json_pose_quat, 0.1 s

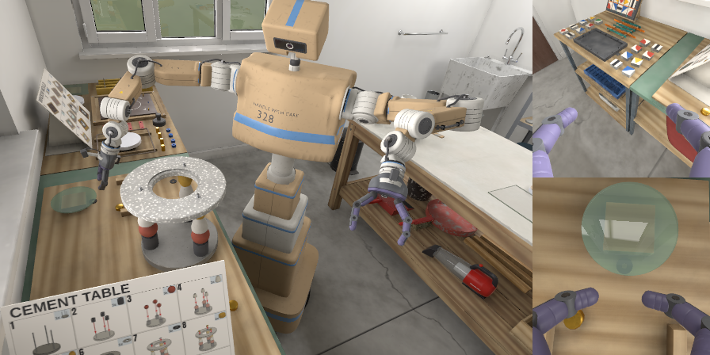R 444 -575 867, 29 -28 -92, -69 -73 0, 42, tips 0 -31 132, 0 28 131. L 516 380 1104, 81 0 -58, -1 -100 0, 98, tips 0 58 146, 0 -57 146. Base. Camera 1132 276 1634, -78 -24 -59, -35 93 8
{"right": {"position": [0.444, -0.575, 0.867], "rotation": [0.075, 0.909, -0.362, 0.191], "gripper": 0.042, "thumb": [0.000, -0.031, 0.132], "index": [0.000, 0.028, 0.131]}, "left": {"position": [0.516, 0.380, 1.104], "rotation": [0.000, 0.890, -0.003, 0.457], "gripper": 0.098, "thumb": [0.000, 0.058, 0.146], "index": [0.000, -0.057, 0.146]}, "base": [0.000, 0.000, 0.000]}

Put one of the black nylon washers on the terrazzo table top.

{"right": {"position": [0.442, -0.580, 0.851], "rotation": [0.075, 0.907, -0.375, 0.177], "gripper": 0.030, "thumb": [0.000, -0.027, 0.135], "index": [0.000, 0.015, 0.126]}, "base": [0.000, 0.000, 0.001]}
